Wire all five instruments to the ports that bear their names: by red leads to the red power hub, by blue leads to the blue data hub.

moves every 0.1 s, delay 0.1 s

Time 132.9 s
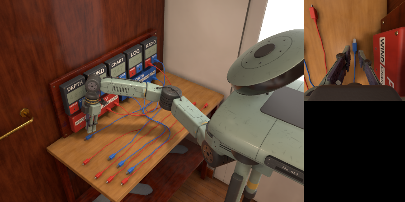C537 R417741510483597483428500570021e516696512

R499508500500498500500
R498517500500497500500
R498521500e499507499
R499518500500499500500
R500514500
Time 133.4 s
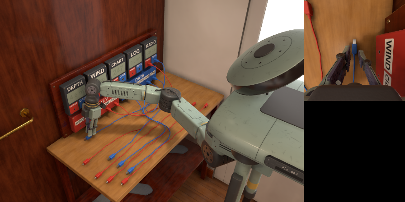C537 R416749510484597482426500567021e515699511

R500511500
R500506500
hold
hold
R500500500500500500479
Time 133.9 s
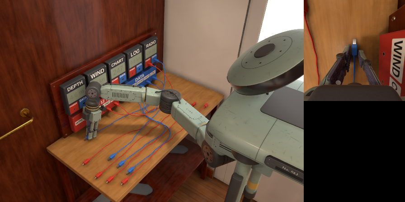C537 R416752510484597482426500567021e516701511

hold
hold
hold
hold
hold
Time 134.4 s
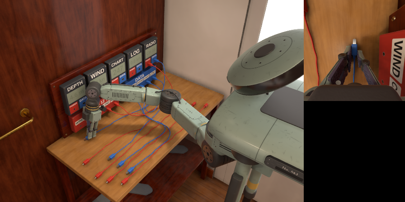C537 R416752510484597482426500567014e516701511

hold
hold
R501494502
R503482504
R511474511501504500500
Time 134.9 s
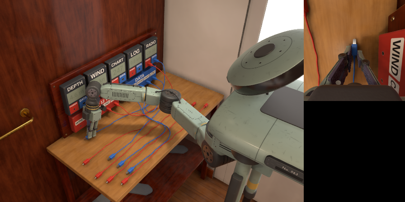C537 R417747511483597482426500568014e516700512

R522475520501510500500e524487512
R528479528502518502500e535489516
R530482531504525503500e543489517
R529485531507527504500e543489514
R529485531511527505500e542486511
